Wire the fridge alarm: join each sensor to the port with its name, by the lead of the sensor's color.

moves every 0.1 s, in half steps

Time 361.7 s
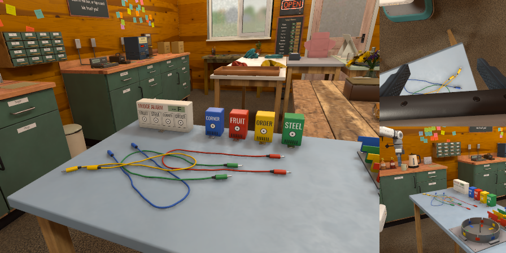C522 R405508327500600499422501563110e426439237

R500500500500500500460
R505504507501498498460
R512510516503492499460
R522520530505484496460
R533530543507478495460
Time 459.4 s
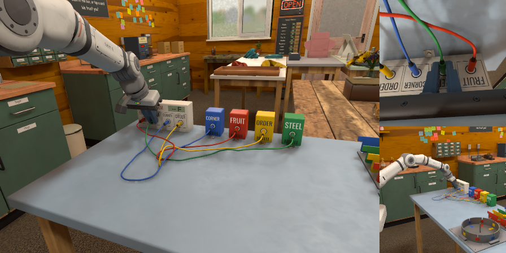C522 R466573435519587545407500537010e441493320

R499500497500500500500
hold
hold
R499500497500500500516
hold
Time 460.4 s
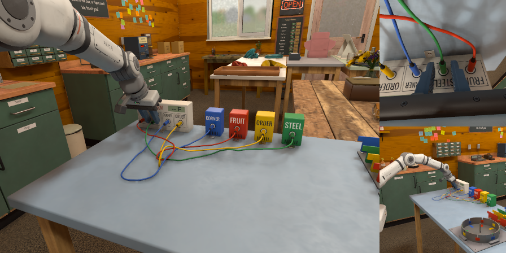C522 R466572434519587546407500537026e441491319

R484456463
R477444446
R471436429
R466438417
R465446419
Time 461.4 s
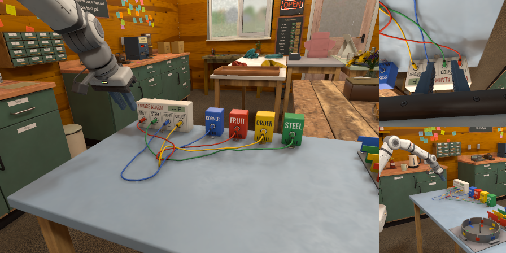C522 R454551406519587546407500537026e434461295

hold
hold
hold
hold
hold
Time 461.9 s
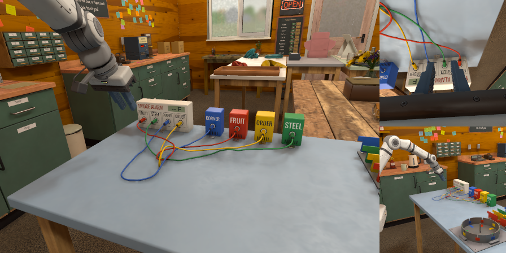C522 R454551406519587546407500537026e434461295

hold
hold
hold
hold
hold
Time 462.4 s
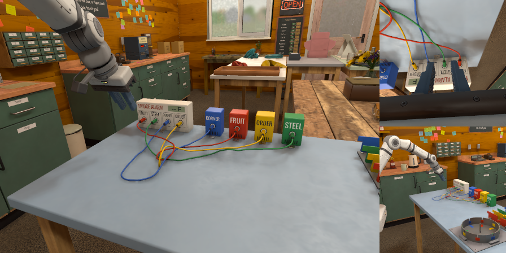C522 R454551406519587546407500537026e434461295

done
